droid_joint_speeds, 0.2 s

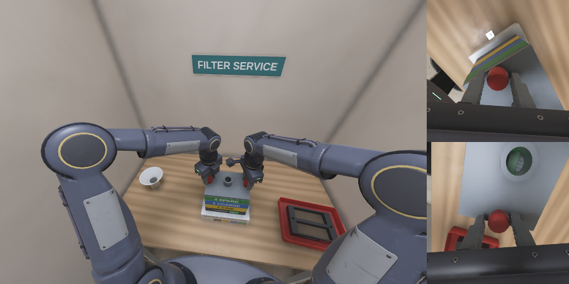R joints -29 26 -6 101 -18 63 103, 423 -88 1011, 0 0 -100, 94 34 0, 39. L joints -11 28 19 100 -29 67 -84, 423 75 1011, 0 0 -100, 79 -61 0, 39. Torso joints 516. Base. Camera 57 11 1540, 75 10 -65, 13 -99 0

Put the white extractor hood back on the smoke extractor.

[0.00, -0.01, 0.00, -0.01, 0.00, 0.02, 0.00, 0.64, 0.00, -0.01, 0.00, -0.01, 0.01, 0.02, 0.00, 0.59, 0.000, 0.000, 0.000, 0.00]
